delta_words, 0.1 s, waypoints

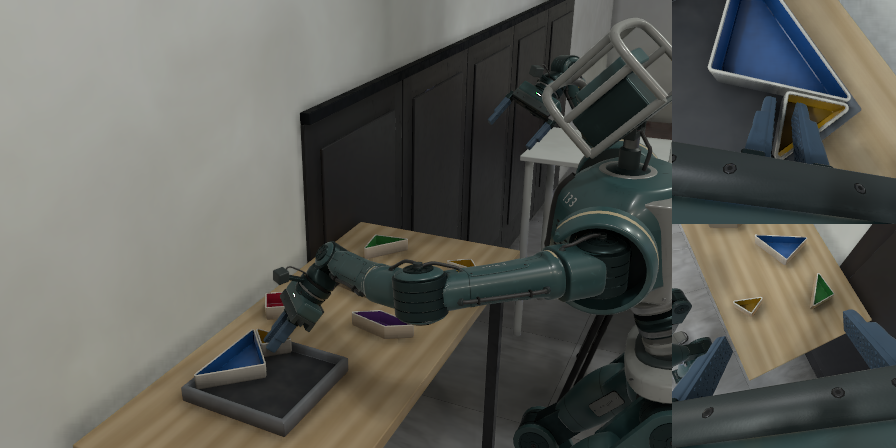R 417 520 1789, -68 67 -30, -65 -36 67, 110. L -151 794 1288, -62 76 -17, -26 0 97, 18. Base. Camera 841, -1 39 92, 100 3 0

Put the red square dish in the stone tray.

R left 1 L up 20 away 1 tipaway 0 B500500500
